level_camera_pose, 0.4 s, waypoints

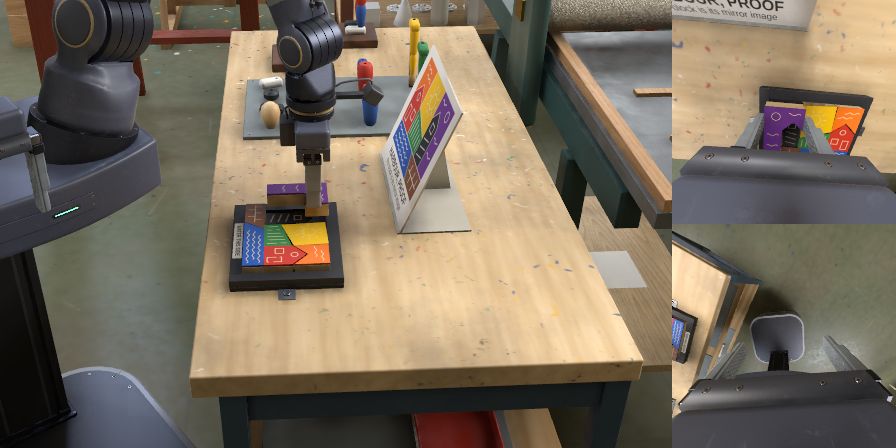R -375 515 804, 0 100 0, -79 0 -61, 110. L -36 671 1126, 0 100 0, 6 0 -100, 56. Base. Camera 743, 0 55 84, 100 0 0
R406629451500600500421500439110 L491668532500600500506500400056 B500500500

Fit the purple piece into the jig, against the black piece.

L491670531500600500506500400048
